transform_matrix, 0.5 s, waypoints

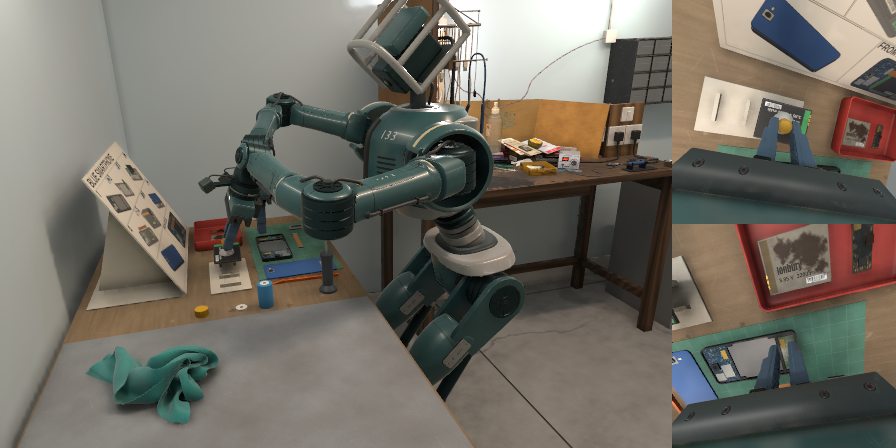R 410 -111 38, 2 4 -100, 2 -100 -4, 13. L 499 39 68, 35 -17 -92, 2 -98 19, 17. Base. Camera 499 1144 480, -21 -92 -33, -97 24 -4
right matrix: 1.000 0.021 0.023 0.410 0.020 -0.999 0.044 -0.111 0.024 -0.043 -0.999 0.038; gripper: 0.013
left matrix: 0.936 0.025 0.351 0.499 0.089 -0.982 -0.169 0.039 0.340 0.190 -0.921 0.068; gripper: 0.017
base: 0.000 0.000 0.000

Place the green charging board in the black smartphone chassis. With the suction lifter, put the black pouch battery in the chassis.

right matrix: 1.000 0.020 0.024 0.401 0.020 -0.999 0.035 -0.124 0.025 -0.034 -0.999 0.046; gripper: 0.053
left matrix: 0.939 -0.014 0.344 0.498 0.053 -0.982 -0.183 0.038 0.340 0.190 -0.921 0.068; gripper: 0.000
